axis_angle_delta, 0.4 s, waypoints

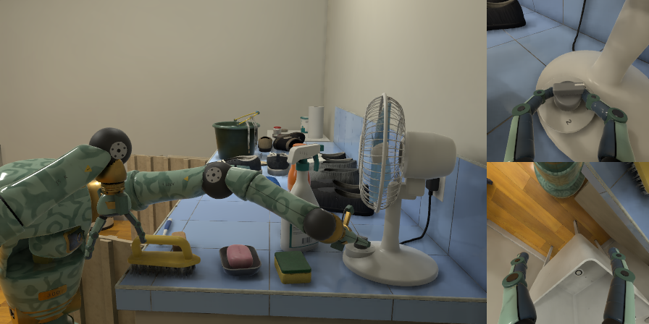R 355 47 144, 0 0 -100, 0 100 0, 83, tips 0 -50 96, 0 49 97. L 503 577 50, 3 88 -47, 100 -4 0, 25, tips 0 18 96, 0 -17 97. Camera 976 -207 428, -74 65 -21, 66 75 0

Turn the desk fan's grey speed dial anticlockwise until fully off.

right position: 0.0 0.0 0.0
left position: 0.0 0.0 0.0; gripper: 3.7; thumb: 0.0 0.7 0.0; index: 0.0 -0.7 0.0
